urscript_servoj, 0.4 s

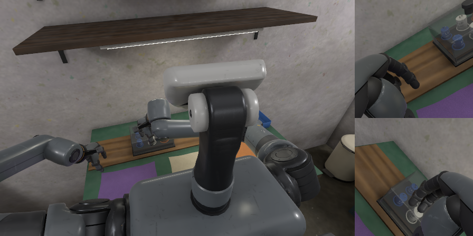R joints 63 30 -58 121 38 -95 70, 490 87 173, 1 2 -100, 95 32 1, 52, tips 17 12 124, 27 81 125, 6 81 125, -16 81 121. L joints 39 119 -53 127 -89 30 -141, 452 286 123, 0 -18 -98, -100 -3 0, 32, tips 16 -13 123, 26 -79 125, 6 -44 75, -13 -40 67. Torso joints 587. Base. Camera -110 88 715, 78 -18 -61, -25 -97 -4
servoj([1.0987, 0.5149, -1.0201, 2.1099, 0.6687, -1.6630, 1.2285]) # right
rq_move(117) # right
set_thumb([0.017, 0.012, 0.124]) # right
set_index([0.027, 0.081, 0.125]) # right
set_middle([0.006, 0.081, 0.125]) # right
set_ring([-0.016, 0.081, 0.121]) # right
servoj([0.6866, 2.0710, -0.9327, 2.2214, -1.5561, 0.5154, -2.4678]) # left
rq_move(170) # left
set_thumb([0.016, -0.013, 0.123]) # left
set_index([0.026, -0.079, 0.125]) # left
set_middle([0.006, -0.044, 0.075]) # left
set_ring([-0.013, -0.040, 0.067]) # left
set_torso([0.587])
set_base([0.000, 0.000, 0.0000])

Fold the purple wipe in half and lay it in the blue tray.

servoj([1.0416, 0.4067, -1.1828, 2.2089, 0.5062, -1.8810, 1.5483]) # right
rq_move(116) # right
set_index([0.026, 0.081, 0.125]) # right
set_ring([-0.015, 0.081, 0.121]) # right
servoj([0.6514, 2.1846, -0.9375, 2.3626, -1.7573, 0.4938, -2.3160]) # left
rq_move(171) # left
set_ring([-0.013, -0.040, 0.066]) # left
set_base([0.000, 0.000, -0.0001])
